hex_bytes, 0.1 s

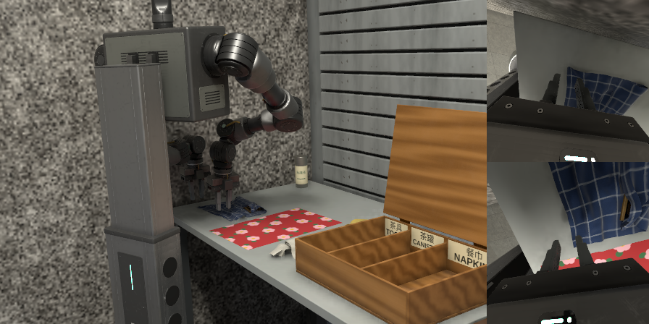R -106 583 1997, -6 99 11, 87 0 49, 30. L -216 585 2166, 0 100 0, 87 0 49, 30. Base. Camera 639, -1 21 98, 100 6 0

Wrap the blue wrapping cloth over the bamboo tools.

7F28058248037FF7E4BAE7F78088277FF7FF7E4BAD800800800
